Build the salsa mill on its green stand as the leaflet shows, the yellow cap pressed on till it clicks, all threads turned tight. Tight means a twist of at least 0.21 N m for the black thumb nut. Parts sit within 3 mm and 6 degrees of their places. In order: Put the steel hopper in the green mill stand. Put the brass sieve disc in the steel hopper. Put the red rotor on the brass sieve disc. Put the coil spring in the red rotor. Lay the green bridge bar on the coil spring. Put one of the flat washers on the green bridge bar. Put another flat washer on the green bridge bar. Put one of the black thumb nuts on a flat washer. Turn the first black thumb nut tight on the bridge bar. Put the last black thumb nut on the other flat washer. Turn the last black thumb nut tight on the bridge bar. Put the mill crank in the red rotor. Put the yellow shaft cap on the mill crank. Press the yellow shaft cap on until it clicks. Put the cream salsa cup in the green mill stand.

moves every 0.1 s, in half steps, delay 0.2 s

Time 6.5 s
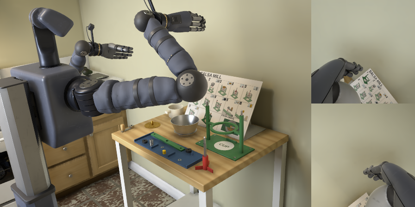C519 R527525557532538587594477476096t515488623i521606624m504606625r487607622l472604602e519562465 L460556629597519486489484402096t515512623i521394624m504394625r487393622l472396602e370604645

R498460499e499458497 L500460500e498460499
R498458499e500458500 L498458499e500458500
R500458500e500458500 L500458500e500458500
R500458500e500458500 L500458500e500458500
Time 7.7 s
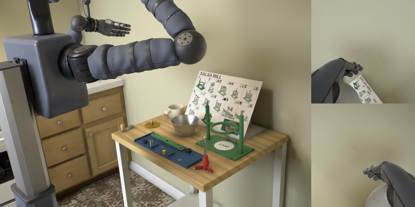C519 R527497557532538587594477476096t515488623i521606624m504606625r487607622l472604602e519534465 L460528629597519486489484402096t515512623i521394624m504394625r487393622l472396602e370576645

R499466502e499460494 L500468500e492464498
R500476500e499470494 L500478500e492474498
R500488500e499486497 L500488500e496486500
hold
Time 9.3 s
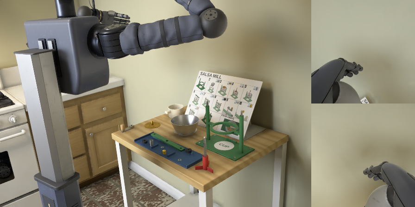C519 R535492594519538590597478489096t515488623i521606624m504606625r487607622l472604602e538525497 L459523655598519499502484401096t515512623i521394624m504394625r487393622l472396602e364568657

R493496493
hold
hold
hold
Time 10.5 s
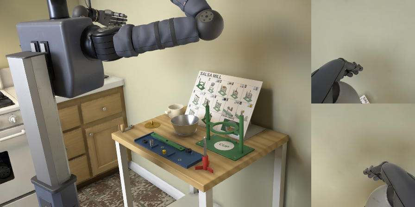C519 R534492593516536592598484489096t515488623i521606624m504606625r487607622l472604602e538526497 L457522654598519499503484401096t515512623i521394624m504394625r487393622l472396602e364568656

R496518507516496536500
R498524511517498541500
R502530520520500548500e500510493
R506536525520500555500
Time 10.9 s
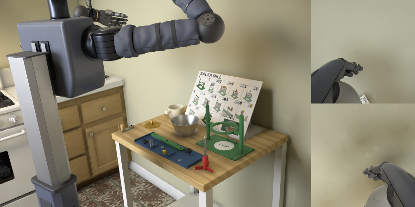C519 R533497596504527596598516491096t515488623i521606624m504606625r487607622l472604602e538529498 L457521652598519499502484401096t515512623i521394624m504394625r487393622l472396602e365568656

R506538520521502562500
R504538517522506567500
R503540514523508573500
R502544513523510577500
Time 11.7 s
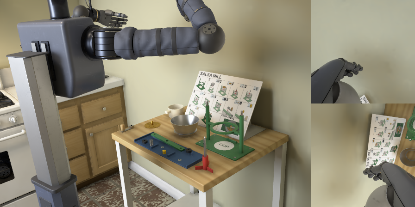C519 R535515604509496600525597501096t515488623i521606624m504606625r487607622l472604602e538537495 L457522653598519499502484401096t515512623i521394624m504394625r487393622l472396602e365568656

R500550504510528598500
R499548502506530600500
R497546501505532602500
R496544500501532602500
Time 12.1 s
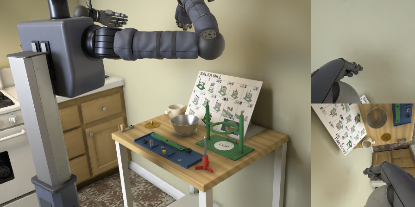C519 R536525604529502596462592510096t515488623i521606624m504606625r487607622l472604602e537541492 L457522653598519499502484401096t515512623i521394624m504394625r487393622l472396602e364568656

R492542498497532599500
R490538496496532598500e494520487
R490532496494532597500e494520487
R491526495491530595500e495516490
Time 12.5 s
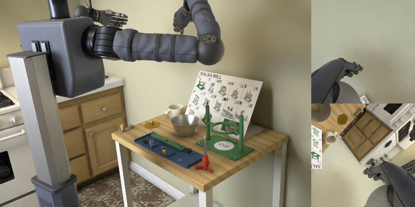C519 R535535604540530587413541526096t515488623i521606624m504606625r487607622l472604602e536545489 L457522653598519499502484401096t515512623i521394624m504394625r487393622l472396602e364568656

R493520496490528592500e494514487
R493516496490526588500e494510487
R495510497490524581500e494510487
R498506496489522575500e495510490
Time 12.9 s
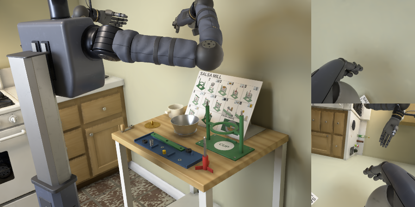C519 R533541602522563575416473547096t515488623i521606624m504606625r487607622l472604602e535548487 L457522653598519499502484401096t515512623i521394624m504394625r487393622l472396602e365568656

R499502497489520571500
R501502498491518565500
R501500498491516556500e495510492
R504498498493512550500
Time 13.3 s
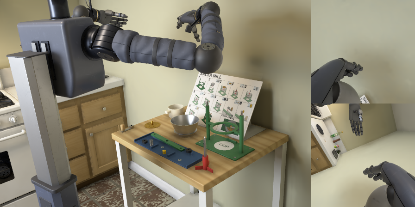C519 R532542602499573568443443560096t515488623i521606624m504606625r487607622l472604602e534549484 L457522653598519499502484401096t515512623i521394624m504394625r487393622l472396602e365568656

R504498498494510541500
R504498500494508532500
R503498499497506524500
R501498498499504516500
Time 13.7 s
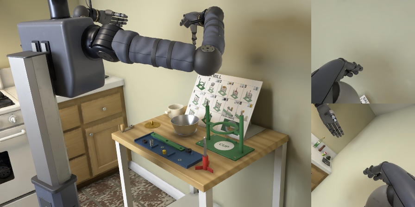C519 R532542601481573565469432567096t515488623i521606624m504606625r487607622l472604602e533551483 L457522653598519499502484401096t515512623i521394624m504394625r487393622l472396602e364568656

hold
R500500500499500502500
hold
hold
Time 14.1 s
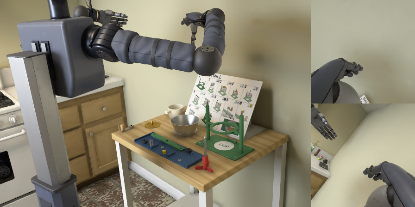C519 R532542601476572565476430567096t515488623i521606624m504606625r487607622l472604602e533551482 L457522653598519499502484401096t515512623i521394624m504394625r487393622l472396602e364568656

hold
Rr500499500
Ri501500500m501500500r500482501l500495503
Ri502500500r501452490l503467506
Rm502500500r502437461l507440489
Ri502500500r502455449l507441460
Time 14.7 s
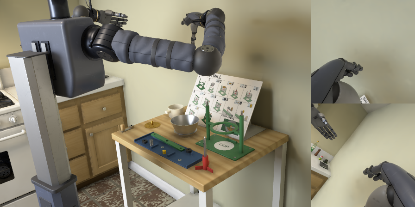C519 R532542601476572565475431568096t515488623i522605624m505606625r488586622l472595607e533551483 L457522653598519499502484401096t515512623i521394624m504394625r487393622l472396602e364568656

Rr502480459l502468454
Rr501497482l501494468
Rr500499496l501501491
R500502500t500503501i500494501m500497500r500501495l501501496
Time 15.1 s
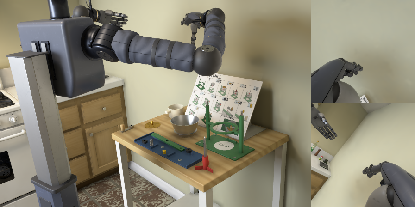C519 R532542601476572565475431568096t515488623i524605624m506606625r490540572l478538567e533551483 L457522653598519499502484401096t515512623i521394624m504394625r487393622l472396602e364568656

R497520498500502500500t500511501i500485501m500488500
R494544494500506500500t500511501i500486501m500488500
R492570490500508500500t500513500i500489500m500488500r500500499l500500499
R490590489500510500500t500511500i500489500m500488500
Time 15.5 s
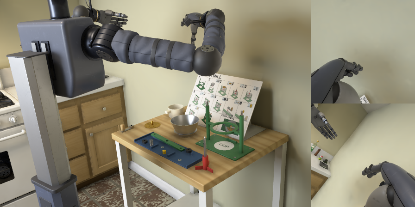C519 R532545601477572566476431568088t515494625i524595626m506599625r490541567l479539560e532551480 L457522653598519499502484401096t515512623i521394624m504394625r487393622l472396602e364568656

R488602488500512500500t500513500i500489500m500488500e480512467
R488604488500512500500t500514500i500489500m500488500
R487606490500510500500t500512500i500488500m500488500
R489606491500512500500t500510500i500495500m500488500
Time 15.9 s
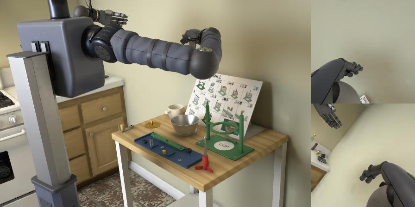C519 R529568598483572567483430570055t515511624i524580626m506583625r490540566l479539560e528553473 L457522653598519499502484401096t515512623i521394624m504394625r487393622l472396602e365568656

R487606490500512500500t500508500i500494500m500495500
R488606488498512499500t500502500m500495500
R490606489498512499500t500503500
R489606491500512500500t500503499i500497499m500496499r500500499e453582497
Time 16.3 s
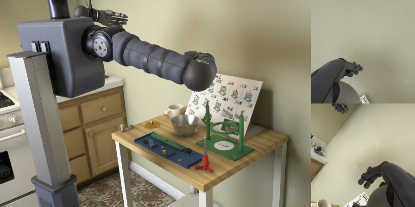C519 R527591596489572569489431571036t515522624i524572626m506573625r490540566l479539560e522564470 L457522653598519499502484401096t515512623i521394624m504394625r487393622l472396602e365568656

R488606493500510500500t500502500i500499500m500499500e444586499
R488606493498510499500
R490606494498512499500i500501500
R490604496500512500500
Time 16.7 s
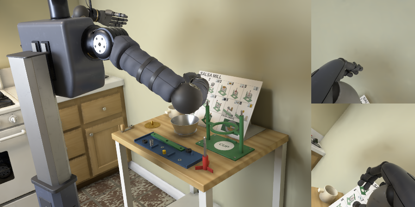C519 R525612594494572569494430572031t515524624i524570625m506570625r490540566l479539560e511582469 L457522653598519499502484401096t515512623i521394624m504394625r487393622l472396602e365568656

R489598498500512500500
R491592499500510500500
R495578504500508500500
R498562508498506499500
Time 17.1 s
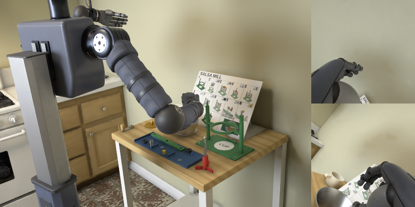C519 R523634594500572569501431572032t515523624i524570625m506570625r490540566l479539559e496597473 L457522653598519499502484401096t515512623i521394624m504394625r487393622l472396602e365568656

R499542509498504499500
R499526506
R498514503
hold
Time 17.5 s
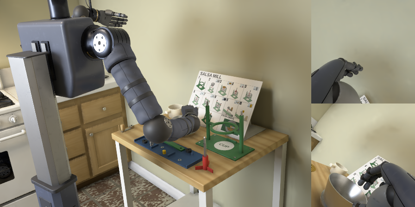C519 R523646595503572569503431572032t515523624i524570625m506570625r490540566l479539559e490603478 L457522653598519499502484401096t515512623i521394624m504394625r487393622l472396602e365568656

hold
hold
hold
R501516510t500504500i500497500m500496500e486516519
R500536519t500505500i500496500m500495500e478526536
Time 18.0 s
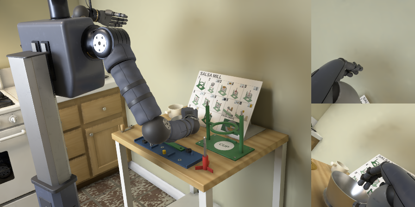C519 R523647596503572569503431572032t515523624i524570625m506570625r490540566l479539559e490603479 L457522653598519499502484401096t515512623i521394624m504394625r487393622l472396602e365568656

R498546522t500505500i500496500m500495500e481526542
R499544521t500505500i500496500m500495500e485520540
R501536514t500504500i500496500m500495500e490516531
R500524507t500504500i500496500m500495500e495510520
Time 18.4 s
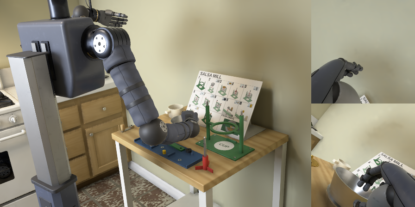C519 R523656600503572569503431572022t515529624i524566625m506565625r490540566l479539559e486609487 L457522653598519499502484401096t515512623i521394624m504394625r487393622l472396602e365568656

R501510503502500501500t500504500i500495500m500495500e496504510
Rt500504500i500495500m500495500e498500503
R500500500t500505500i500495500m500495500
Rt500505500i500495500m500494500
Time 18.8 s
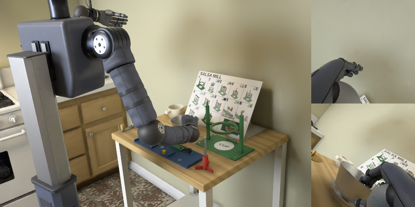C519 R523659601503572570503430572011t515533624i524560625m506558626r490540566l479539559e485610490 L457522653598519499502484401096t515512623i521394624m504394625r487393622l472396602e365568656

Rt500505500i500495500m500500499
Rt499505500i500495500
Rt499505500i500495500m500501499
Rt500505498i499497499m500495499
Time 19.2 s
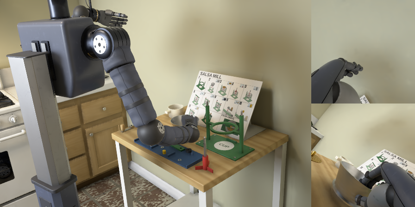C519 R523659601503572570503430572003t516538625i524556626m506557626r490540566l479539559e485610490 L457522653598519499502484401096t515512623i521394624m504394625r487393622l472396602e364568656

Rt502517493i497491496m500490496r500500498l500500498
Rt504528486i496485493m499485493r500500497
R498498499t504530484i496485492m499485491l501500497
R498484496t504530485i497484493m499484492r500500497
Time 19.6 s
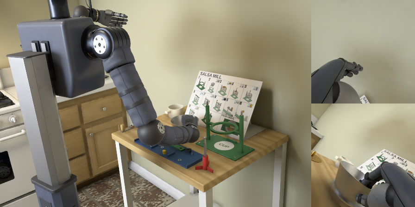C519 R523659601503572570503430572000t515541624i523554625m506556625r490540565l479539559e485610490 L457522653598519499502484401096t515512623i521394624m504394625r487393622l472396602e364568656

R493470493501502498500r500500497l501501498
R479468480501508498500t505529485i497484493l501501498
R465472465500512500500i494487494m498483491r500500497l500500498
R456464445502518501500m498481489l500500498
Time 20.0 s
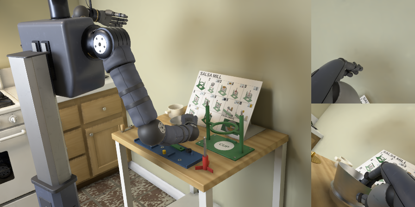C519 R522656600504572569504431572000t515541624i527551625m507556626r490540561l479540556e484608485 L457522653598519499502484401096t515512623i521394624m504394625r487393622l472396602e365568656

R451456430503522499500
R462450420503524499500t507529485r500501498l500501498
R476444417503524499500
R494440419503524499500
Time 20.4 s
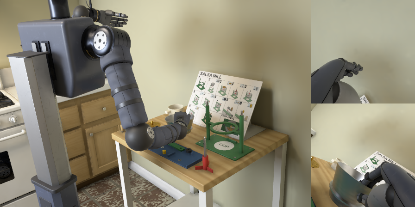C519 R513648587514572568514431571000t514541624i524553625m506556626r490540559l479540553e469604468 L457522653598519499502484401096t515512623i521394624m504394625r487393622l472396602e364568656

R510440419500524500500i496486493r500501498l500501499
R526442424500524500500
R540442431503524499500
R557444439503524499500t507529485i499484493r499502499
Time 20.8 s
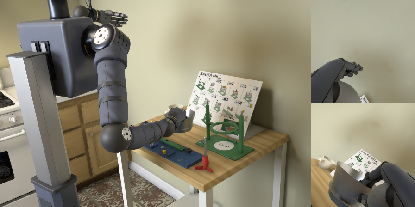C519 R513635568526573563527431567000t514542624i522553625m506555626r490541557l478541552e456594454 L457522653598519499502484401096t515512623i521394624m504394625r487393622l472396602e364568656

R568450448501524498500
R579460464501524498500
R589472482503524499500
R591484502503524499500i495486494l500500499
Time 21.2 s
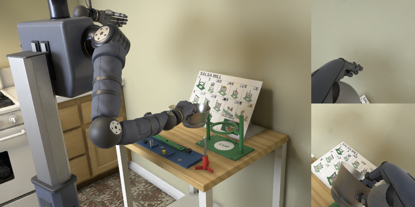C519 R529623555539572557540431560000t516541624i525553625m507555626r490543556l478542551e456588449 L457522653598519499502484401096t515512623i521394624m504394625r487393622l472396602e364568656

R584496516501522498500
R569504526500518500500
R553510528500514500500e539530536
R533516523501510498500e518530535
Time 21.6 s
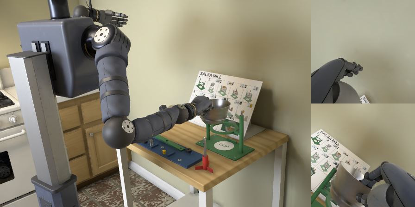C519 R546622556547572551549431553000t516541624i524554625m506554625r490543556l478542551e468593455 L457522653598519499502484401096t515512623i521394624m504394625r487393622l472396602e365568656

R519520514501508498500
R506522506
R500518500
R498510499
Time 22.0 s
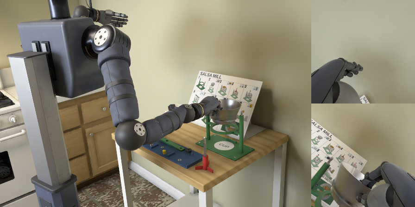C519 R553626560550572548552431550000t516541624i524554625m506554625r490543556l478542550e470599461 L457522653598519499502484401096t515512623i521394624m504394625r487393622l472396602e365568656

hold
R500498500501500498500
hold
R498498499
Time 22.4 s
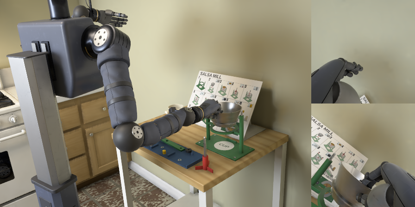C519 R553628560550572548552431550000t516541624i524554625m506554625r490543556l478542550e469600462 L457522653598519499502484401096t515512623i521394624m504394625r487393622l472396602e365568656

R496506500502500497500
R493516500501500494500
R494518501501500494500
R494516501
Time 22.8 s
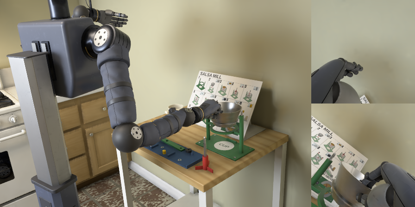C519 R552630560552571548551429549000t516541624i524554625m506554625r490543556l478542550e465602464 L457522653598519499502484401096t515512623i521394624m504394625r487393622l472396602e365568656

R497516501
R500514500501500498500t505528486i496485493
R500516500
R498518499
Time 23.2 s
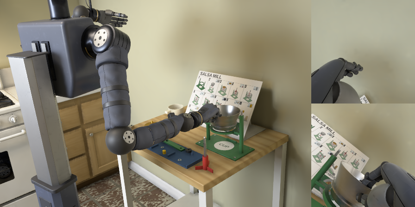C519 R552634561552570548550429549000t516541624i523554625m506554625r490543556l478542550e461605468 L457522653598519499502484401096t515512623i521394624m504394625r487393622l472396602e365568656

R498518499
R500516500
R503512502
hold
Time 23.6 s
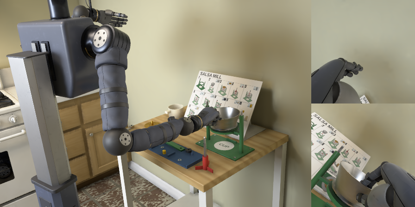C519 R551638561553570549549428549000t515541624i522553625m506554625r490543556l478542550e458607472 L457522653598519499502484401096t515512623i521394624m504394625r487393622l472396602e365568656

hold
hold
R503484502
R503468502
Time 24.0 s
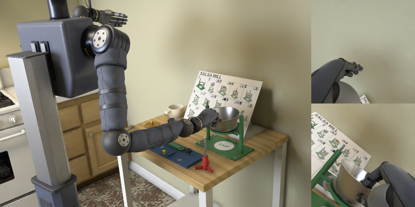C519 R551638561553569549549428549000t515541624i522553625m506554625r490543556l478542550e458608472 L457522653598519499502484401096t515512623i521394624m504394625r487393622l472396602e365568656

R502462501m498483489
R498460499
R498466499
R498478499
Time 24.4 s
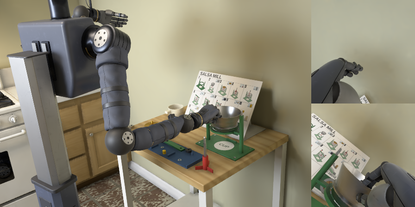C519 R552632561553570548550429549000t516541624i522554625m507554625r490543556l478542550e463604466 L457522653598519499502484401096t515512623i521394624m504394625r487393622l472396602e365568656

R498490499
hold
hold
R500498500
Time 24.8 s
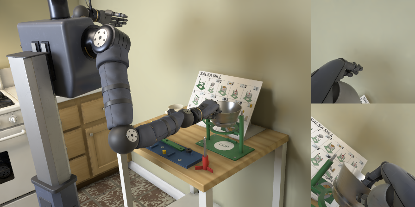C519 R552628561553570548550429549000t516541624i522554625m508554625r490543556l478542550e464602464 L457522653598519499502484401096t515512623i521394624m504394625r487393622l472396602e365568656

hold
hold
R499496502
Rt504528486m497482489
hold
